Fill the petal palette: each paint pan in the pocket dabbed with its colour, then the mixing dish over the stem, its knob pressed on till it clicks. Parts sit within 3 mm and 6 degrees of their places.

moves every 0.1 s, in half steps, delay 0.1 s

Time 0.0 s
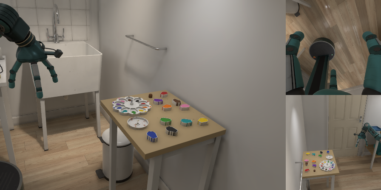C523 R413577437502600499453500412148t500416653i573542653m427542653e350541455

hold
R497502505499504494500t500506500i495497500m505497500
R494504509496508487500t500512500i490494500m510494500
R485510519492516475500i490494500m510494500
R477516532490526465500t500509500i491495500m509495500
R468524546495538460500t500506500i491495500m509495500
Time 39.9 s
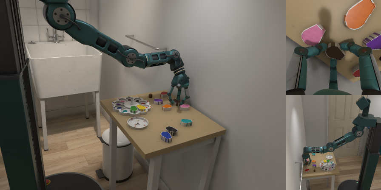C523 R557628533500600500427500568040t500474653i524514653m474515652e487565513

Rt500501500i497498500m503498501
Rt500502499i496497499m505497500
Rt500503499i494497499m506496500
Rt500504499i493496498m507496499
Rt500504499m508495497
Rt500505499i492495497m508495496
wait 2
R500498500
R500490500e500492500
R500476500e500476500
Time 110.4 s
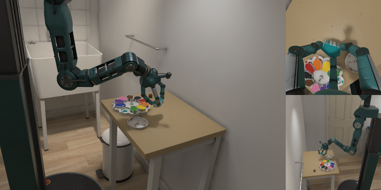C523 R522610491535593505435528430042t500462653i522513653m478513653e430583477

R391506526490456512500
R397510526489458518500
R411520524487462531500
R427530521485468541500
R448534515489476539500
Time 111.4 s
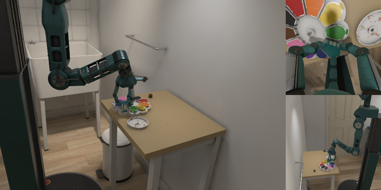C523 R488619499500600500469501405042t500462653i522513653m478513653e421583477

hold
R502502502
R500508502
R500510502
R498512500500502500500
R500512500
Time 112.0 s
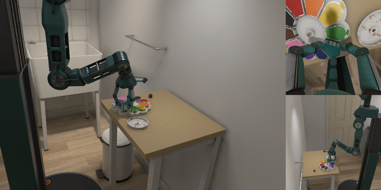C523 R488620499500600501469501405042t500462653i522513653m478513653e420583477

R500512500
R500510502
R500508500
R500508500
R500508500
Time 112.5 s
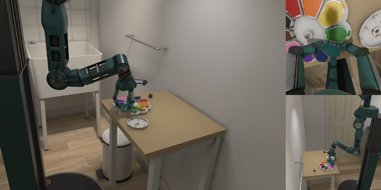C523 R488623499500600500468501405042t500462653i522513653m478513653e419583477

R500508500
R500508500
R500506500
R500504500
hold
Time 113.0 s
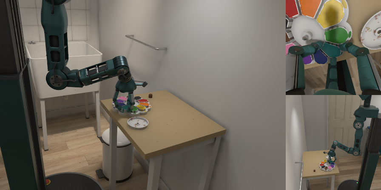C523 R488625499500600501468501405042t500462653i522512653m478513653e419583477

hold
Rt500494500i505503500m495503500
Rt500489500i509505500m491505500
Rt500484499i513508500m487508500
Rt500493500i509505500m491505500
Rt500502500i501501500m499501500
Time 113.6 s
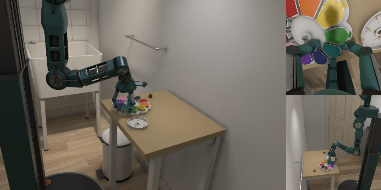C523 R488625499500600501468501405060t500452653i529517653m471517653e419583477

Rt500508500i496498500m504498500
hold
Rt500504500
Ri499499499m501499499
hold
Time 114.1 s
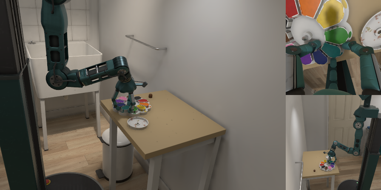C523 R488625499500600501468501405056t500457653i528516653m471516653e418583477

hold
R503476493503500493500i509505500m491505500
R509452482503500485500t500495500i514508500m487508500
R521440460505500473500t500489500i517510500m483510500
R536444439504502465500t500484500i517510500m483510500
R549466420498502478500t500482500i517510500m483510500
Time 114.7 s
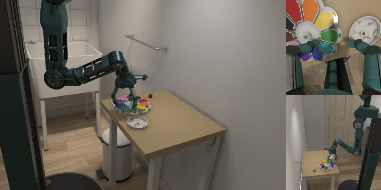C523 R492615493515599504469509405081t500450653i542524653m458524653e417583477

R556496415494502499500t500486500i513508500m487508500
R556528425494500521500
R546552441496500535500
R528554463497500531500
R511544482499500516500
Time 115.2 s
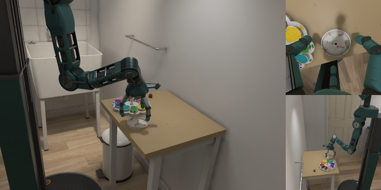C523 R505620474505600501468502405116t500434653i557533653m443533653e433583475

R501526496
R500510500498502500500
R500504502
R502502500500500500500
hold
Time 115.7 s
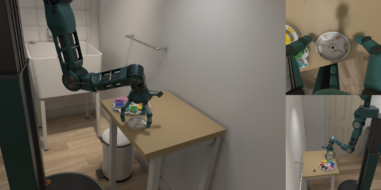C523 R505625473500600500467500406116t500434653i557533653m443533653e438582473

hold
R498506502
R497514505
R499518504
R500518502
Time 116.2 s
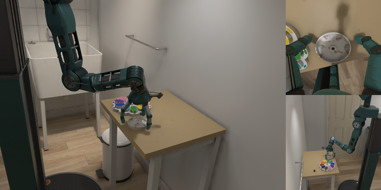C523 R505627473500600500467500405116t500434653i557533653m443533653e437582474

hold
hold
hold
R498500500t500514500i488493500m512493500
hold
hold
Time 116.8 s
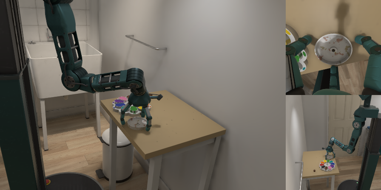C523 R505629474500600500467500405112t500436653i556532653m444532653e436582474

hold
Rt500505499i496498500m504498500
Rt500510497i494497499m506497499
Rt500513496i492496498m508495498
Rt500513496i491495498m510494498
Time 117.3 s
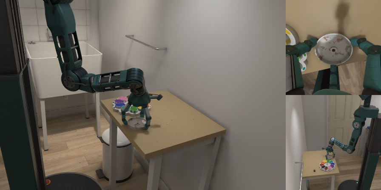C523 R505629474500600500467500405091t500447652i547527653m453527653e436582474

Rt500512498i489494498m511493498
Rt500512500i488493498m513492498
hold
hold
R499474504499500496500
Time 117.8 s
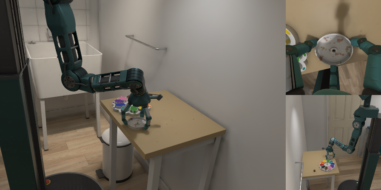C523 R505629474500600500467500405090t500448652i547527651m453527652e436582474

R498444511500500490500
R491422528500500478500
R484414549502500467500
R477434575507498462500
R472462594510498468500
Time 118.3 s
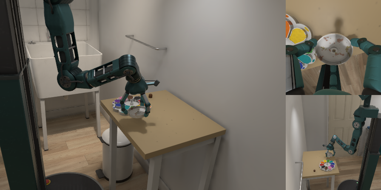C523 R504614480516599501468506406090t500448652i547527651m453527652e430583476

R472486605512498486500
R477500608509498506500
R483516600501500528500
R487526588493500540500
R491532565488500537500
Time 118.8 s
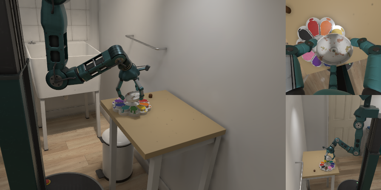C523 R497610506521598507469513406090t500448652i547527651m453527652e421583477

R493530540490500526500
R495518517495500515500
R499508504
hold
hold
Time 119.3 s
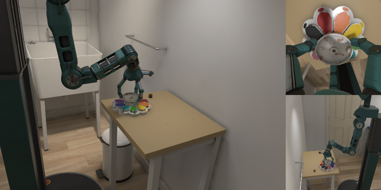C523 R495616516500600499468499405090t500448652i547527651m453527652e432583480

hold
hold
R498500500502500500500
R498504500504500499500
R500508500
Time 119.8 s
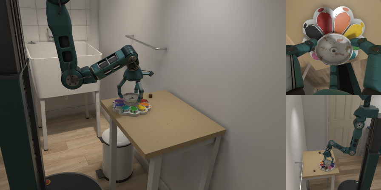C523 R495617516500600500468500405090t500448652i547527651m453527652e431583480

R500510498
R500510500
R500512500
R500512500
R500512500
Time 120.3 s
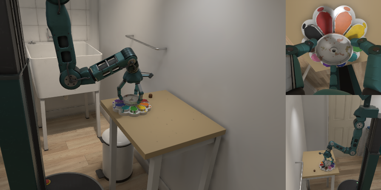C523 R495619516500600501468501405090t500448652i547527651m453527652e430583479

R500510500
R500508500
hold
hold
hold
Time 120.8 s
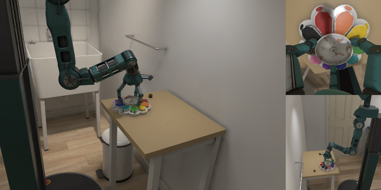C523 R495622516500600501468501405090t500448652i547527651m453527652e429583479

Rt500485500i511506500m489506500
Rt500474498i518511499m482511499
R500500500t500470495i522513497m478513497
Rt500490499i509505499m491505499
Rt500507502i496498501m504498501
Rt500514503i491495502m509495502
